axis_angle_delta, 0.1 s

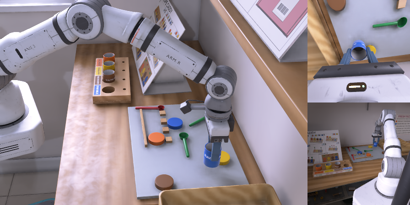R 580 -452 907, 0 0 -100, 38 92 0, 46. Camera 65 -1147 1626, 35 76 -55, 91 -42 1

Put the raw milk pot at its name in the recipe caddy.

position: -1.5 5.3 0.7; rotation: 0.70 0.72 0.02 0.3; gripper: 3.6
